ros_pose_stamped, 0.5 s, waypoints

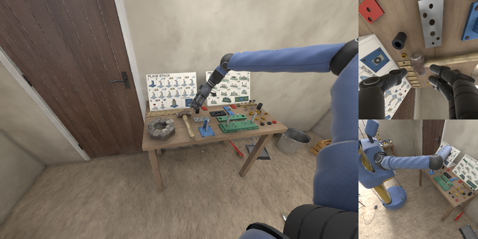R 863 -319 918, 18 50 -85, -94 34 0, 52, tips 0 -38 176, 15 37 178, -15 36 178. Base. Head -14 38. Camera 139 -28 1383, 76 -19 -62, -24 -97 0
pose: {position: {x: 0.8631, y: -0.3194, z: 0.9182}, orientation: {x: -0.552, y: 0.787, z: 0.159, w: 0.224}}
gripper: {position: 0.0518}
thumb: {thumb_x: 0.0000, thumb_y: -0.0379, thumb_z: 0.1764}
index: {index_x: 0.0152, index_y: 0.0367, index_z: 0.1781}
middle: {middle_x: -0.0152, middle_y: 0.0363, middle_z: 0.1782}
base: {forward: 0.0000, left: 0.0000, turn_left: 0.000}
head: {pan: -0.243, tilt: 0.663}

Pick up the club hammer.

pose: {position: {x: 0.8793, y: -0.3392, z: 0.8912}, orientation: {x: -0.664, y: 0.680, z: 0.217, w: 0.222}}
gripper: {position: 0.0532}
thumb: {thumb_x: 0.0000, thumb_y: -0.0387, thumb_z: 0.1766}
index: {index_x: 0.0152, index_y: 0.0376, index_z: 0.1782}
middle: {middle_x: -0.0152, middle_y: 0.0372, middle_z: 0.1783}
base: {forward: -0.0001, left: -0.0001, turn_left: -0.001}
